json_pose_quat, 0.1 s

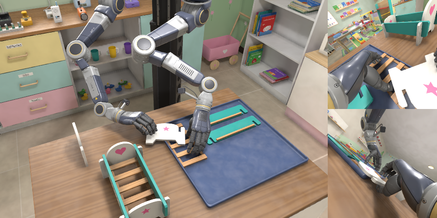R 503 165 813, 15 78 -60, 3 61 79, 34, tips 15 22 124, 21 71 125, 4 71 125, -12 72 121, -27 74 110. L 503 334 816, 28 -23 -93, -91 -37 -18, 92, tips 15 7 124, 21 -100 125, 4 -101 125, -13 -101 122, -28 -99 105. Base. Camera 1225 517 1609, -71 -29 -64, -37 93 -1
{"right": {"position": [0.503, 0.165, 0.813], "rotation": [0.063, 0.046, 0.894, 0.441], "gripper": 0.034, "thumb": [0.015, 0.022, 0.124], "index": [0.021, 0.071, 0.125], "middle": [0.004, 0.071, 0.125], "ring": [-0.012, 0.072, 0.121], "little": [-0.027, 0.074, 0.110]}, "left": {"position": [0.503, 0.334, 0.816], "rotation": [0.013, 0.809, -0.559, 0.182], "gripper": 0.092, "thumb": [0.015, 0.007, 0.124], "index": [0.021, -0.100, 0.125], "middle": [0.004, -0.101, 0.125], "ring": [-0.013, -0.101, 0.122], "little": [-0.028, -0.099, 0.105]}, "base": [0.000, 0.000, 0.000]}

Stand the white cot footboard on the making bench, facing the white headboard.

{"right": {"position": [0.502, 0.167, 0.819], "rotation": [0.071, 0.042, 0.894, 0.440]}, "left": {"thumb": [0.015, 0.006, 0.124], "ring": [-0.013, -0.100, 0.122], "little": [-0.028, -0.100, 0.105]}}
